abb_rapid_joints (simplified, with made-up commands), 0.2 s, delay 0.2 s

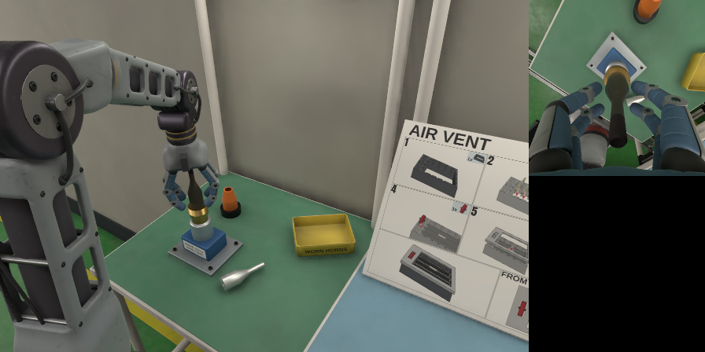R joints -24 2 114 0 64 71, 696 169 179, 0 0 -100, 69 -72 0, 40, tips 18 -28 147, 18 28 146, -18 28 146, -18 -28 146. Torso joints 216. Camera 241 -374 684, 66 50 -55, 57 -82 -6
MoveAbsJ [-24.4,2.3,113.6,-0.2,64.1,70.9], v10, fine, tool0;
g_MoveTo 40.2;
Set_thumb [18.3,-27.9,146.5];
Set_index [18.4,28.3,146.4];
Set_middle [-18.4,27.6,146.3];
Set_ring [-18.4,-27.5,146.1];
Set_torso [216.2];

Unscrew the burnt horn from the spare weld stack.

MoveAbsJ [-26.5,2.5,113.4,-0.1,63.9,129.1], v50, fine, tool0;
g_MoveTo 40.4;
Set_thumb [18.3,-27.7,147.0];
Set_index [18.4,28.8,146.2];
Set_middle [-18.4,27.1,146.3];
Set_ring [-18.4,-27.3,146.2];
